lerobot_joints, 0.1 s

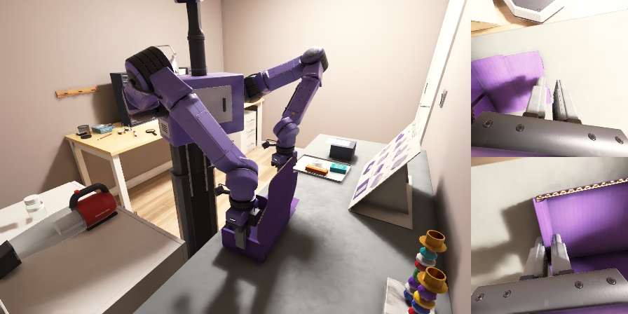R joints 120 7 23 89 -25 -47 25, 531 -144 49, 0 0 -100, -41 91 0, 13. L joints 124 36 34 128 -70 -58 93, 373 173 63, -1 2 -100, -3 100 2, 16. Torso joints 811. Base. Camera 945 -444 535, -76 51 -41, 57 82 -2
{"right_j1.pos": 120.2, "right_j2.pos": 6.8, "right_j3.pos": 22.9, "right_j4.pos": 89.3, "right_j5.pos": -25.5, "right_j6.pos": -46.6, "right_j7.pos": 24.9, "right_grip.pos": 14, "left_j1.pos": 124.4, "left_j2.pos": 36.1, "left_j3.pos": 34.4, "left_j4.pos": 127.5, "left_j5.pos": -69.6, "left_j6.pos": -57.6, "left_j7.pos": 92.9, "left_grip.pos": 17, "t1.pos": 810.7, "forward.pos": 0.0, "left.pos": 0.0, "turn_left.pos": 0.0}

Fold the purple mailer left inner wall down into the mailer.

{"right_j1.pos": 120.1, "right_j2.pos": 6.7, "right_j3.pos": 22.8, "right_j4.pos": 89.1, "right_j5.pos": -25.6, "right_j6.pos": -46.4, "right_j7.pos": 24.9, "right_grip.pos": 7, "left_j1.pos": 123.2, "left_j2.pos": 36.5, "left_j3.pos": 30.6, "left_j4.pos": 126.8, "left_j5.pos": -73.6, "left_j6.pos": -54.7, "left_j7.pos": 103.6, "left_grip.pos": 15, "t1.pos": 811.6, "forward.pos": 0.0, "left.pos": 0.0, "turn_left.pos": 0.0}
